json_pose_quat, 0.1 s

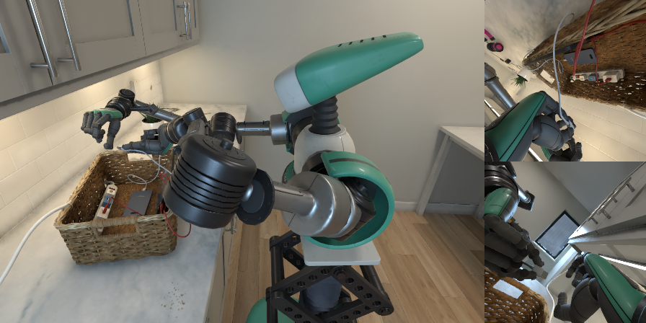R 622 22 1189, 3 71 -70, -10 70 71, 17, tips 17 25 107, 17 69 108, 6 44 74, -10 40 66, -21 39 59. L 551 11 1183, 98 18 -4, -11 76 64, 2, tips 15 -35 124, 16 -59 125, 7 -45 63, -10 -43 56, -22 -42 51. Base. Camera 202 648 1494, 6 -88 -47, -100 -7 1
{"right": {"position": [0.622, 0.022, 1.189], "rotation": [0.034, -0.040, 0.921, 0.387], "gripper": 0.017, "thumb": [0.017, 0.025, 0.107], "index": [0.017, 0.069, 0.108], "middle": [0.006, 0.044, 0.074], "ring": [-0.010, 0.040, 0.066], "little": [-0.021, 0.039, 0.059]}, "left": {"position": [0.551, 0.011, 1.183], "rotation": [0.625, 0.182, 0.699, 0.295], "gripper": 0.002, "thumb": [0.015, -0.035, 0.124], "index": [0.016, -0.059, 0.125], "middle": [0.007, -0.045, 0.063], "ring": [-0.010, -0.043, 0.056], "little": [-0.022, -0.042, 0.051]}, "base": [0.000, 0.000, 0.000]}

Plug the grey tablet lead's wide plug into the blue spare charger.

{"right": {"position": [0.633, 0.024, 1.191], "rotation": [0.036, -0.039, 0.921, 0.385], "thumb": [0.016, 0.025, 0.107], "middle": [0.006, 0.044, 0.075], "little": [-0.021, 0.039, 0.060]}, "left": {"gripper": 0.000, "thumb": [0.018, -0.056, 0.116], "index": [0.020, -0.039, 0.116], "middle": [0.007, -0.045, 0.062], "ring": [-0.010, -0.044, 0.055], "little": [-0.021, -0.042, 0.051]}}
